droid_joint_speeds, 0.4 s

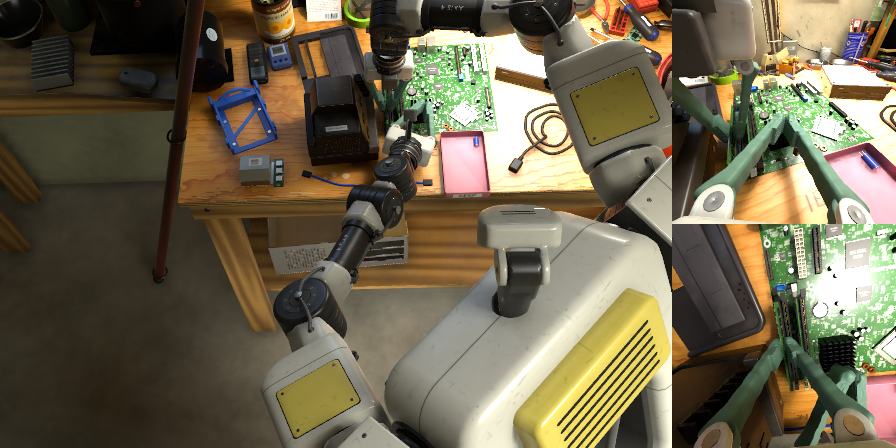R joints 136 30 -121 68 -70 16 -8, 714 -371 929, 9 -4 -99, -69 -73 -4, 2. L joints 95 -18 -92 55 -2 -16 -120, 631 -402 950, 45 -85 -28, -89 -43 -15, 0. Torso joints 401. Camera -35 404 2258, 40 -31 -86, -70 -71 -7

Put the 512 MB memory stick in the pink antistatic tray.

[0.04, 0.00, 0.01, 0.01, -0.04, 0.01, 0.00, 1.00, 0.00, 0.01, 0.00, 0.03, 0.00, -0.02, 0.00, 1.00, 0.000]
